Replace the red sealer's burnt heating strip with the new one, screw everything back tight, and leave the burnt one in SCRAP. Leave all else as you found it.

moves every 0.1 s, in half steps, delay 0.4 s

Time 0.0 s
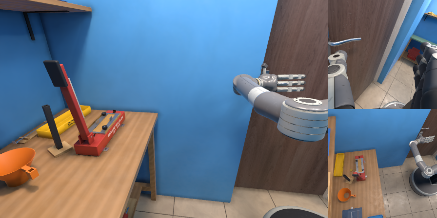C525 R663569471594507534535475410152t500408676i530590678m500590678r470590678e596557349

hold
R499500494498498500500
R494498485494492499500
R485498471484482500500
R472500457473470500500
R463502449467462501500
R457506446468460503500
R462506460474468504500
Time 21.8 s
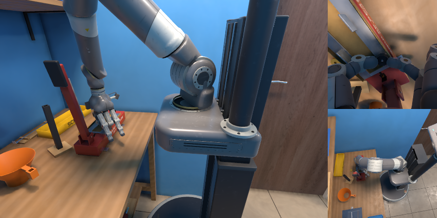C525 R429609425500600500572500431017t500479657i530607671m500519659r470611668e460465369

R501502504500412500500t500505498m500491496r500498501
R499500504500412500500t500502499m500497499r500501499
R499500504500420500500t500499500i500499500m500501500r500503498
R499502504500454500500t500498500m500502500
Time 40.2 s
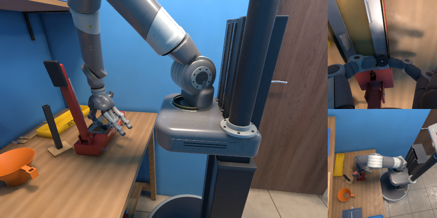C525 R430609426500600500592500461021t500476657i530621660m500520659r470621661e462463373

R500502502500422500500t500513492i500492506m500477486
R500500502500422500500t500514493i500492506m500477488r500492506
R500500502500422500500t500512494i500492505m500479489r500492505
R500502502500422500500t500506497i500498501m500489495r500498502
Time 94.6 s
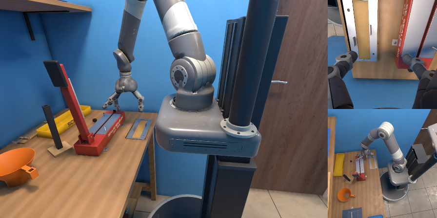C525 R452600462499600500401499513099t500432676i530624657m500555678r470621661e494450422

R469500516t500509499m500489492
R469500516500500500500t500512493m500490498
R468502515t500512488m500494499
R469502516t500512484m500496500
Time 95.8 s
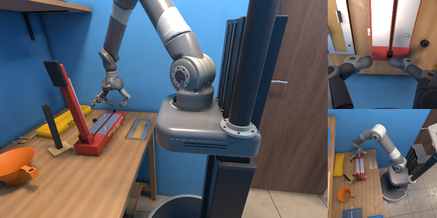C525 R432601472500600500401500513033t500468657i530624657m500525660r470621661e482459429

R495508503t500506498i500496504m500495498r500501499
R498508500t500506498i500492507m500492497r500496503
R498506500t500501500i500503497m500503501r500503497
Ri500504496
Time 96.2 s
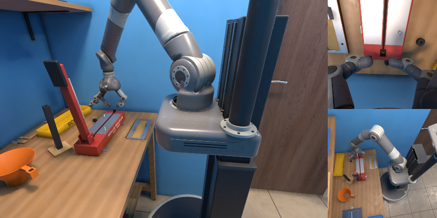C525 R427603475500600500401500513030t500469658i530624657m500523659r470620661e479462431

hold
R502500500i500505496
hold
hold
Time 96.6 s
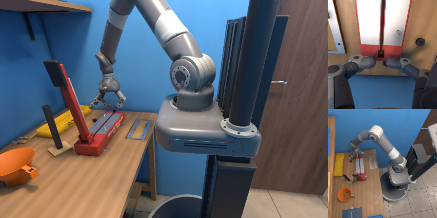C525 R426605475499600500401499513020t500475657i530620661m500518657r470619662e478463432

R500510500500500498500i500501499
R500520498
R498526500
R500524500
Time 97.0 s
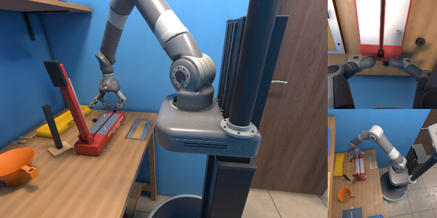C525 R426605475499600500401499513027t500474657i530623659m500524660r470625657e478463432

R500522500
R500520500t500504500m500496500
R500514500t500505500
R500510500m500496500
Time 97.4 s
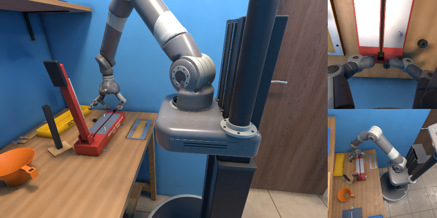C525 R426608475500600500401500513028t500473657i530625657m500524660r470625657e476465433

Rt500504500m500496500
R500502500m500496501
Rt500503501m500496501
Rm500496501
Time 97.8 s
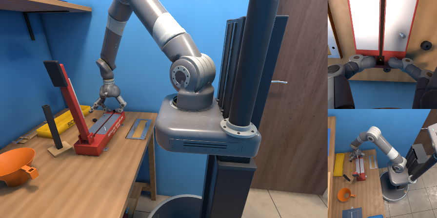C525 R426613475500600500401500513023t500476657i530625657m500522660r470625657e474468434

Rt500498500m500495500
Rm500495500
Rm500495500
Rm500496500
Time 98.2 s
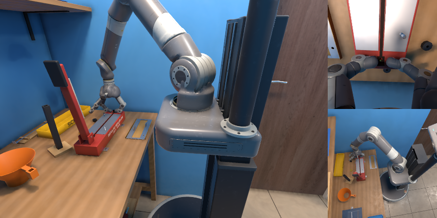C525 R426613475500600500401500513015t500479658i530625657m500518660r470625657e474468435

Rm500496501
Rt500502500m500499500
Rt500505499i500497503m500496498r500497503
Rt500507497i500493506m500493495r500493506
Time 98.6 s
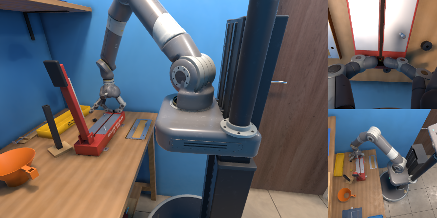C525 R426613475500600500401500513011t500478657i530625657m500512660r470625657e474468435

R502496500t500508497i500493506m500490494
R502488500t500507497i500492506m500489494r500492506
R502478500t500504499i500492506m500492496r500492506
R502472500t500504499i500492506m500491495r500492506
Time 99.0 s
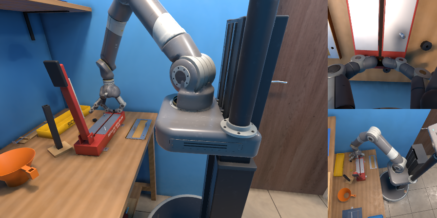C525 R426613475500600500401500513009t500478657i530624657m500510660r470625657e474468435

R500472500i500492505r500492505
R498476500i500492505r500492505
R498486500t500503499i500492505m500493496r500492505
Rt500502499i500492504m500494496r500492505
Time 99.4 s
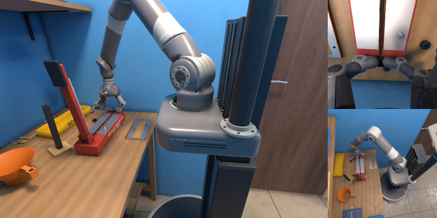C525 R426611475500600500401500513007t500481657i530615665m500511660r470615664e475466434

Rr500493504
Rr500496502
Ri500497501
R494494501
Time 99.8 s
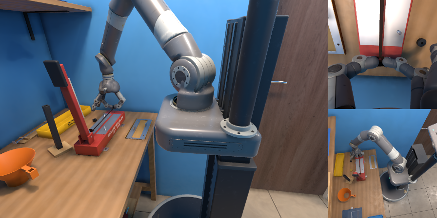C525 R426606475500600500401500513007t500480657i530607670m500510660r470607670e477464432

R483486506502502502500r500498500
R458488515503504505500
R433494524503504505500
R416500531505504505500
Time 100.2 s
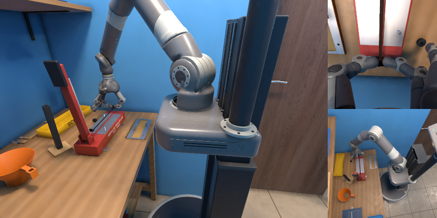C525 R426606475500600500401500513007t500480657i530599674m500510660r470599674e477464432

R407504533505504505500
R405504533507502507500m500493496
R405504535507502507500r500500501
R405504533507504507500t500503499i500499501m500492495r500499501
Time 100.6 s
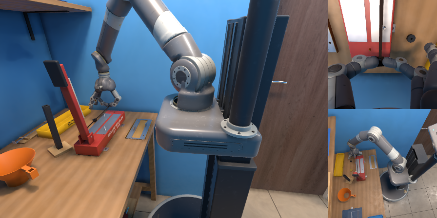C525 R420604478498600501401498515007t500480657i530597675m500510660r470597675e474466432

R403502534509502506500t500504499i500498501m500491495r500498501
R403500534511502506500t500505498m500490494
R405500533511502506500t500506497i500498501r500498501
R411502532511502506500t500506498m500494498
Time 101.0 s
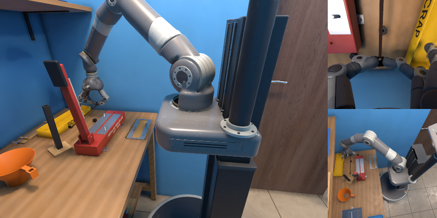C525 R396604486494600506402493518007t500480657i530597675m500510660r470598675e464477434

R420504530511502506500t500506498m500494498
R443506522511500506500t500504502i500529481m500503504r500530481
R472508512509500504500t500504502
R493504505t500505501
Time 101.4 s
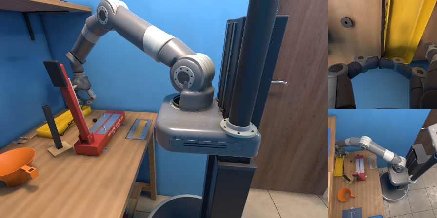C525 R378604493491599512402489519000t500483656i530596676m500503656r470595676e453491434

R498500500t500506500m500501501
Rt500503498i500501499m500496498r500500499
R500498500500498500500t500503497i500497502m500494497r500497502
R502488498500492498500t500500497i500498502m500498498r500498501
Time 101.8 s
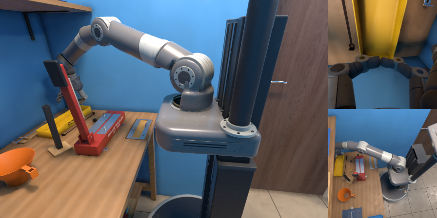C525 R362606499489597520403485519000t500485658i530615664m500506659r470616664e447503434

R504480487497482496500t500495499i500501499m500507500r500502499
R505476462497466496500t500492500i500503498m500512501r500503498
R505480436497454495500i500503498m500511501
R507488415496446493500t500495500
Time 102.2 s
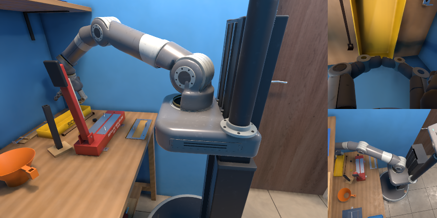C525 R362606499488597520403484519000t500487659i530622659m500507660r470622659e447503433

R509500402494442491500r500501499
R508508398494444491500
R508514396494446491500
R508518396494446491500
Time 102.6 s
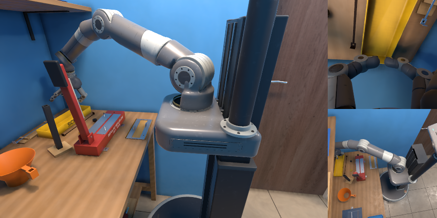C525 R363602491487598516401487495011t500481658i530625657m500516660r470624658e450495432

R508522398494446491500
R508526398494444491500
R507530401494444491500
R505540415495448493500
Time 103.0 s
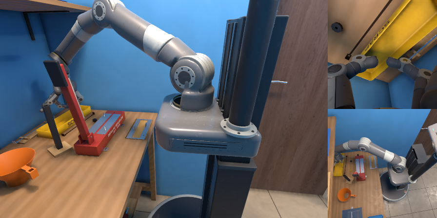C525 R365603468488599507412492453016t500479658i530625657m500518660r470623659e452487429

R505546434495452493500
R503540463497466495500
R499528484498480498500
R501514496
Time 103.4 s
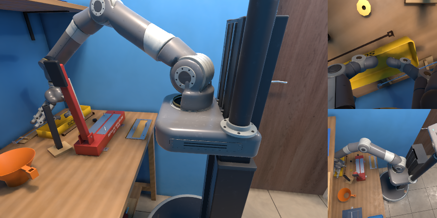C525 R366608448492600500435495424016t500479658i530625657m500518660r470623659e452486426

R500502500500498500500
hold
R500500500
R500502502
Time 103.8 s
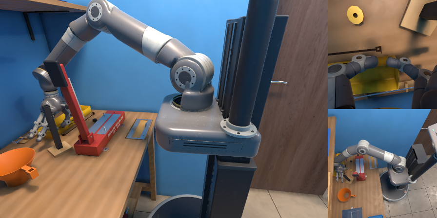C525 R367617436498600495463495407016t500479658i530625657m500518660r470623658e448491426

R502510500
R502518500
R502524500
R502526500
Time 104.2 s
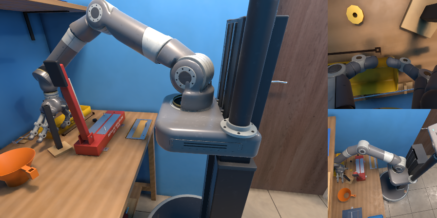C525 R367617436498600495464495407016t500479658i530625657m500518660r470623658e448491426

R502524500
R500520500
R500518500
R500514500t500506500m500495500
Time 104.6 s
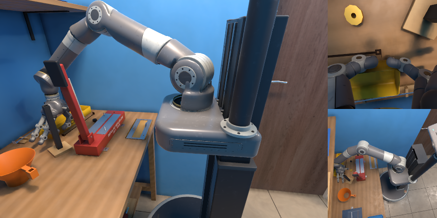C525 R367621436498600495464495407016t500479658i530625657m500518660r470623658e447493426

R500510500
R500508500m500495500
Rt500504500m500495500
Rt500503500m500495500
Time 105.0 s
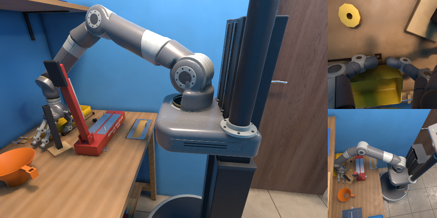C525 R368626436498600495464495407016t500479658i530625657m500518660r470623658e446496427

Rt500503500m500495500
Rt500504500m500495500
Rt500504500m500499500
Rt500501499m500496498r500501499
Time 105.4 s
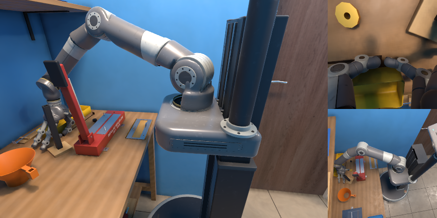C525 R368627436498600495464495407005t500485658i530625657m500513660r470623658e446497427

Rt500504496i500496503m500490493r500498502
Rt500507494i500492506m500484489r500494505
Rt500508494i500492507m500484489r500491507
Rt500509495i500492506m500484491r500491507
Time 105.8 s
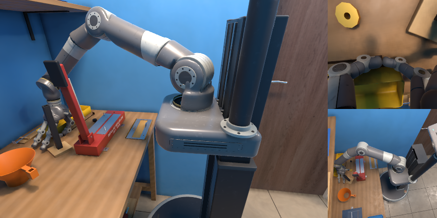C525 R368627436498600495464495407000t500488658i530625657m500510661r470623658e446497427

Ri500492506r500494505
Ri500492506m500485491r500497502
R500496500i500492505
R500492500i500492505r500497502
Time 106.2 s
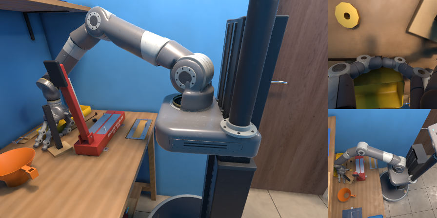C525 R368628436498600495464495407000t500488656i530618662m500508659r470614666e446497427

R500488500r500496502
R500484500i500493504
R500480500i500494503r500497502
R500478500r500495503
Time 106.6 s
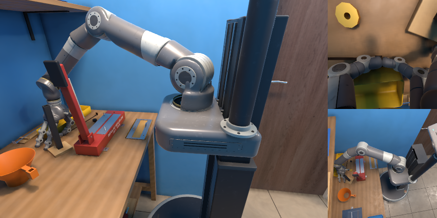C525 R368627436498600495464495407000t500488657i530608670m500507659r470609669e446497427

R500478500500500498500i500496502
R500480500i500496502r500498501
R500488500r500499500
hold
